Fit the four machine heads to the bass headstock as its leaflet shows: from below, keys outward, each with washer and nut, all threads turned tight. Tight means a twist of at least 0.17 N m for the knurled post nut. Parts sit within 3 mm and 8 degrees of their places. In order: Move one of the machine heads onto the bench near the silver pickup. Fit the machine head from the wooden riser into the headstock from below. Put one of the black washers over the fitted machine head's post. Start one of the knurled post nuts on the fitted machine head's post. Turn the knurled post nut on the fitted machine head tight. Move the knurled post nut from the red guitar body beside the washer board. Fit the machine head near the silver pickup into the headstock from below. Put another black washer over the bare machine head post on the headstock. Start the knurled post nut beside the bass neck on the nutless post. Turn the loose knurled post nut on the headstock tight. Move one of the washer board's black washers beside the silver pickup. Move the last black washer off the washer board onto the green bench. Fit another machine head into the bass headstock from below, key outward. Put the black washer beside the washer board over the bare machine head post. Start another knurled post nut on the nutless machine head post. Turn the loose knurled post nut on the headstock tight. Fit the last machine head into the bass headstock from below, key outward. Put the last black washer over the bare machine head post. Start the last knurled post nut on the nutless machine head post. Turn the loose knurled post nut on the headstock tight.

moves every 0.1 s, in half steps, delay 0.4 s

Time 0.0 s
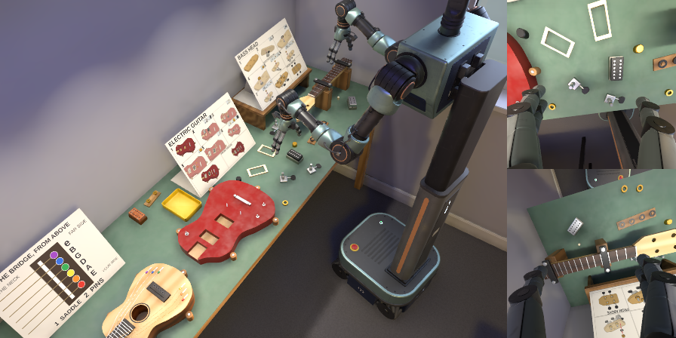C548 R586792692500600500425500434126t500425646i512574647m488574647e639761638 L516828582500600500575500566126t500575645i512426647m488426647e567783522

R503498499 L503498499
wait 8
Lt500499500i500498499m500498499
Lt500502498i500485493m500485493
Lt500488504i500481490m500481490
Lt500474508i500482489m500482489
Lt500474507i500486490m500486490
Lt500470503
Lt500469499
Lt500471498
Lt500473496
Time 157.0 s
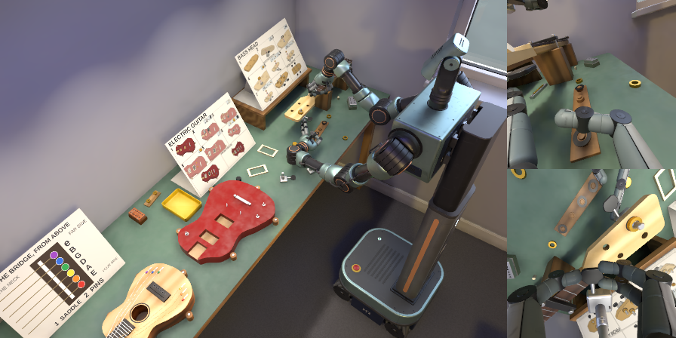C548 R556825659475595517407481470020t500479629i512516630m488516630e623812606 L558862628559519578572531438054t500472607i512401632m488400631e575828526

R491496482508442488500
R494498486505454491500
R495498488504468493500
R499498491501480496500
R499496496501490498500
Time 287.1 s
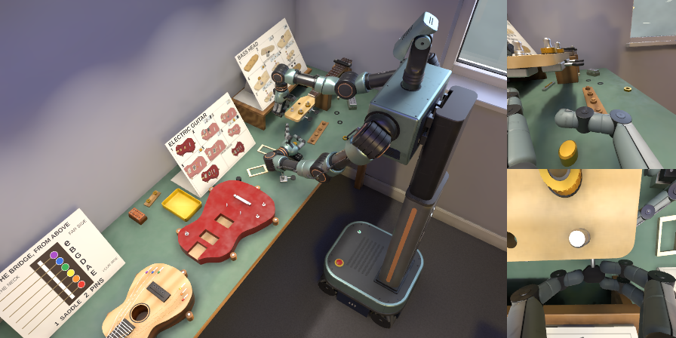C548 R515848654504600500440502420020t500482629i512518630m488518629e584785620 L538856619568505573572511432055t500472607i512400631m488400631e551816530

L523498539497500501500
L521498538
L519498533
L515496524
L512494514
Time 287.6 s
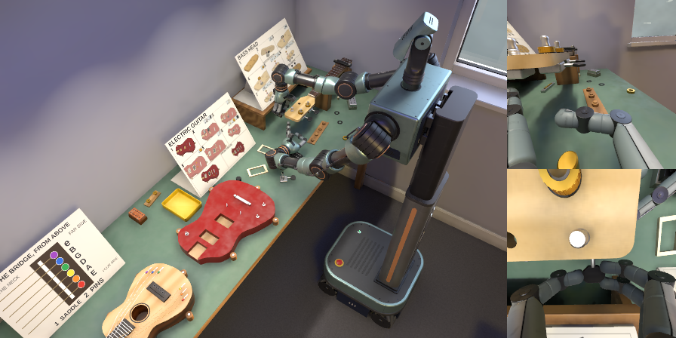C548 R515848654504600500440502420020t500482629i512518630m488518629e584785620 L540857624568505573572511432055t500472607i512400631m488400631e550814533

L508490507
L504486501502500501500
L501486498
L501486498i500498498
Li500495495
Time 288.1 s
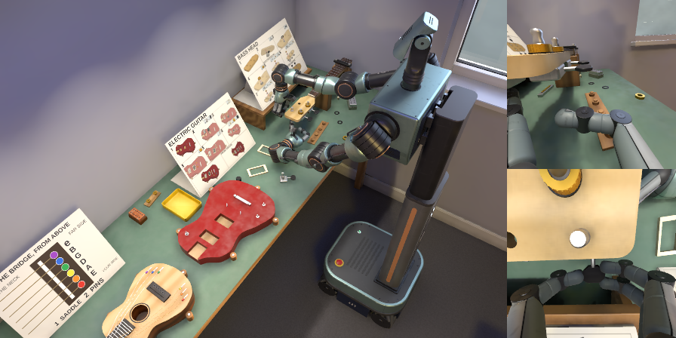C548 R515848654504600500440502420019t500482629i512518630m488518629e584785620 L545857632568506573572510432055t500472607i512400631m488400631e549810539

L503492499i500495495
Rt500513492i500489494m500492497 Li500498497
Li500500499
Rt500510494i500491496m500494498 Li500499499
Rt500503499i500497499m500498500 Li500495496
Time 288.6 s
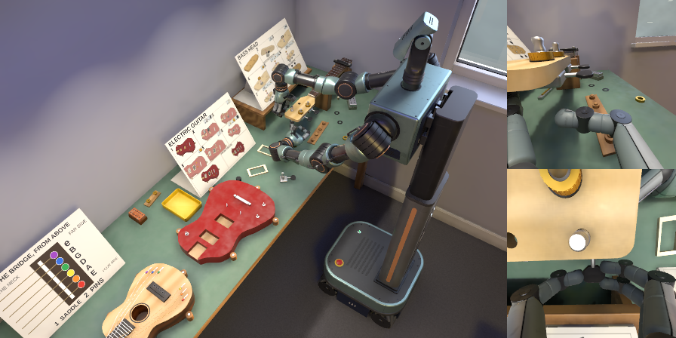C548 R515848654504600499440502420019t500482629i512518630m488517629e584785620 L545855633568505573572510431055t500472607i512400631m488400631e551811539

Rt500499500i500501500m500501500
Rt500498500i500502500m500502500 Li500496497
Rt500497500i500503500m500503500 Li500498499
Rt500496501i500504500m500504500
Rt500491501i500509500m500509500
Rm500507500 Li500499499
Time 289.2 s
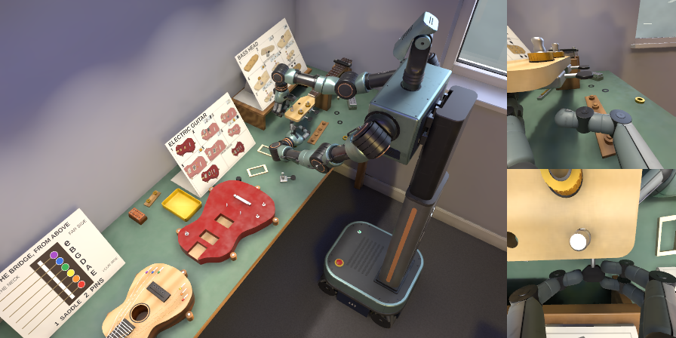C548 R515848654504600499440502420023t500480629i512520630m488519630e584785620 L545854633568505573572509431055t500472607i512400631m488400631e551811539

Rt500495500i500504500 Li500497497
Li500495495
Li500497496
Li500499498
R505496497
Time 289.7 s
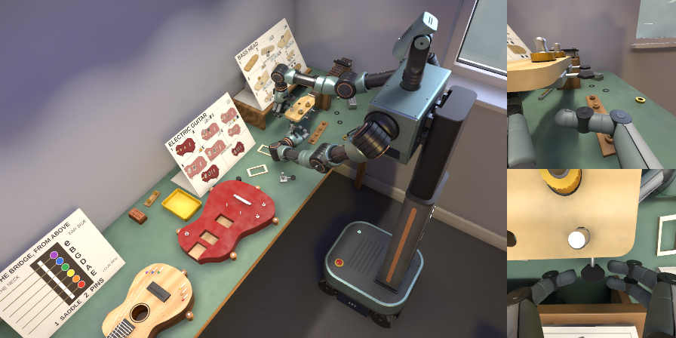C548 R514848654504600499440502420040t500471630i512529630m488527630e584785620 L545854633568505573572509432055t500472607i512400632m488400631e551811539

R503486497 Li500496496
R503476497 Li500495497
R503464497 Li500499501
R503460497 Li500502502
R503464499502502501500 Li500501502
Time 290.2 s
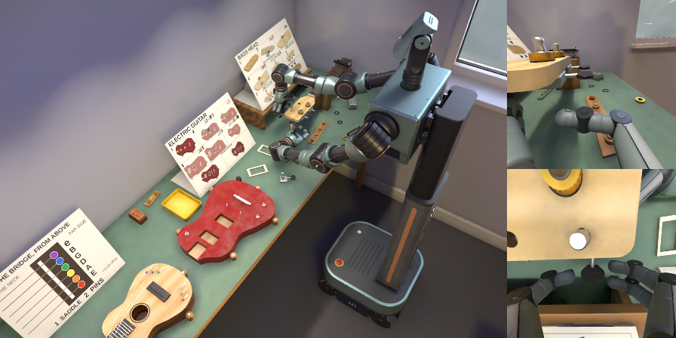C548 R515848654504600499440502420042t500470630i512529630m488528630e584785620 L545855633568505573572509431054t500472607i512401631m488400631e551811539

R501470503503502503500
R503478509504504506500
R504482520507506511500 Li500496496
R508482534513510519500 Li500494494
R513476544517512525500 Li500494494
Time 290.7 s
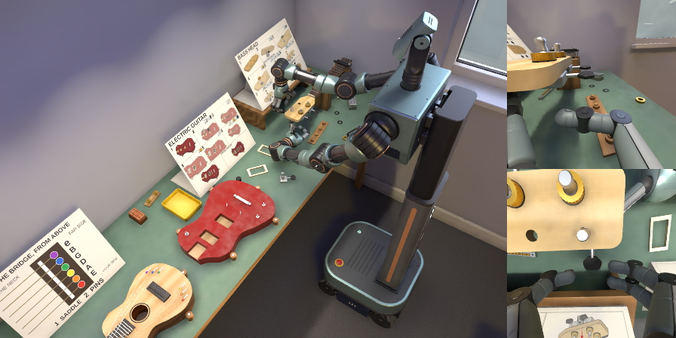C548 R514840655504600500440502420042t500470630i512529630m488528630e584785620 L544854633568505573572509432055t500472607i512400632m488400631e551811539

R522470549519514527500 Li500494494
R531464548516514528500 Li500494494
R540460540515514530500 Li500494494
R546458532514512528500 Li500494494
R557456525513510525500
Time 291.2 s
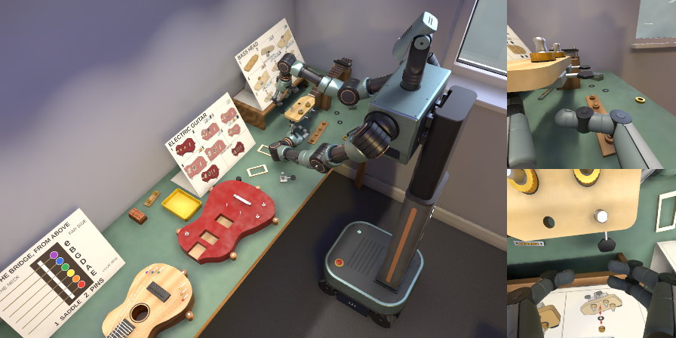C548 R515834663489599511434501425042t500470630i512529630m488528630e589793619 L545854633568505573572509432056t500472607i512399631m488400631e551811539

R563456518511506525500
R575462508512504523500 Lt500500499
R583470496511500518500
R595488478507492511500
R603510468504488501500
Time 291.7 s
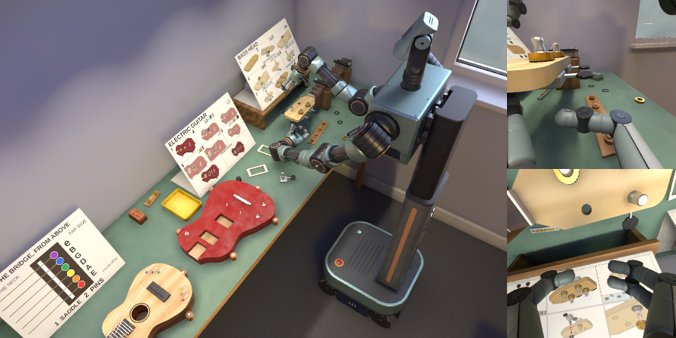C548 R526824673467591525427492433042t500470630i512529630m488528630e601807617 L545855633568505573572509431056t500472607i512397629m488400631e551811539

R600542465499486491500
R591566466492484480500
R585584471488484473500
R581592478485486470500
R577596483483490467500
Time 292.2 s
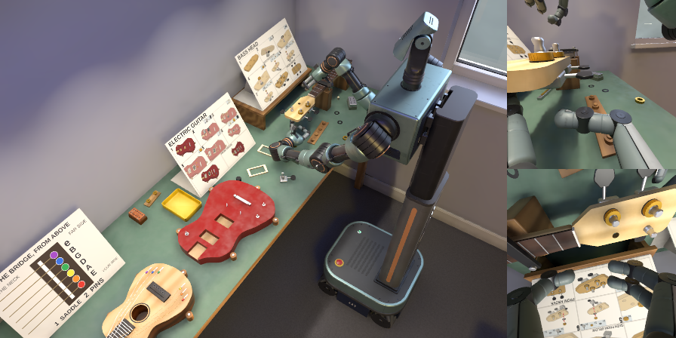C548 R550821669456585529431489428042t500470630i512529630m488528630e624821617 L545854633568505573572509431056t500472606i512397629m488400631e551811539

R576596487483494467500
R571586489485496470500
R566576490484496472500
R557562491487498477500
R544546493491500482500
